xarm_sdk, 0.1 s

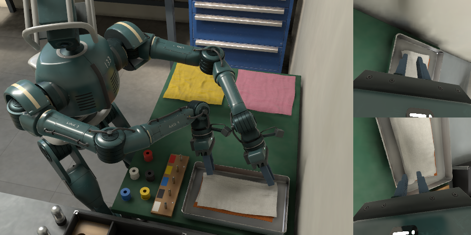R 529 86 57, 43 -25 -87, 40 -81 43, 24. L 707 169 60, 61 -11 -78, 39 -82 42, 25. Base. Camera 991 -544 1076, -49 52 -70, 76 65 -6
right.set_servo_cartesian([528.8, 85.6, 56.6, 153.9, -14.3, 33.4])
right.set_gripper_position(188)
left.set_servo_cartesian([706.8, 168.8, 59.8, 151.6, -27.1, 39.4])
left.set_gripper_position(191)
base.move(0.0, 0.0, 0.0)

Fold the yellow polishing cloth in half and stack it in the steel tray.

right.set_servo_cartesian([522.5, 91.2, 78.6, 154.3, -14.5, 33.2])
right.set_gripper_position(227)
left.set_servo_cartesian([700.5, 174.4, 81.8, 151.7, -27.1, 39.4])
left.set_gripper_position(230)
base.move(-0.2, 0.2, 0.0)
